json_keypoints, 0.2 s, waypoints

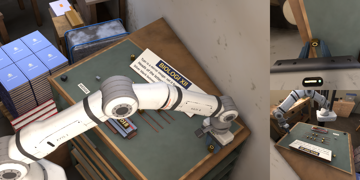R 486 -543 43, 0 0 -100, 51 86 0, 32. Camera -234 -567 1092, 60 29 -75, 44 -90 0
{"arm": {"points": [485.4, -543.4, 162.8, 472.2, -565.3, 42.7, 498.9, -520.6, 42.9]}}

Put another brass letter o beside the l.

{"arm": {"points": [485.2, -543.0, 159.6, 472.2, -565.0, 39.5, 498.9, -520.4, 39.7]}}
